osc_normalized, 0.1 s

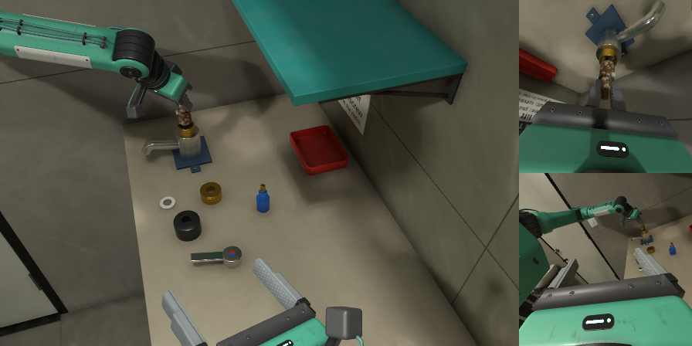R 427 -66 332, -5 100 -7, 94 2 -33, 110. L 626 488 157, 46 20 -87, -39 92 1, 17. Base. Camera 330 -306 773, 37 59 -72, 84 -55 -1

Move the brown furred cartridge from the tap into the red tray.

[0.000, 0.000, 0.000, 0.000, 0.000, 0.000, -1.00, 0.011, -0.018, 0.034, 0.000, 0.000, 0.000, 1.00, 0.000, 0.000, 0.000]
